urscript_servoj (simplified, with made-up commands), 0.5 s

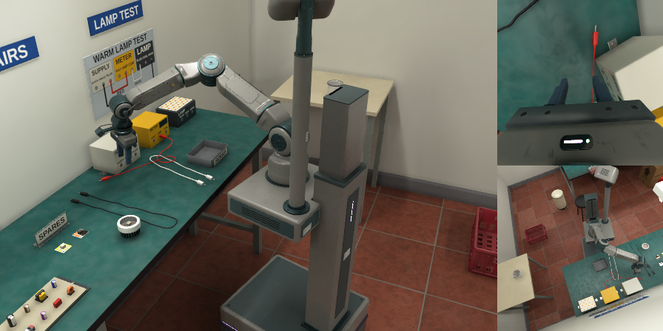R joints 3 60 65 82 115 -71 -9, 598 309 101, 17 -3 -99, 97 -18 17, 46. Torso joints 476. Base. Camera -768 1281 1008, 53 -68 -51, -79 -61 -1
servoj([0.0588, 1.0452, 1.1386, 1.4376, 2.0033, -1.2414, -0.1632])
rq_move(148)
set_torso([0.476])
set_base([0.000, 0.000, 0.0000])

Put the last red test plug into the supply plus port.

servoj([-0.2881, 1.2719, 1.0504, 0.7956, 1.9786, -1.5425, -0.6667])
set_base([0.000, 0.000, 0.0001])
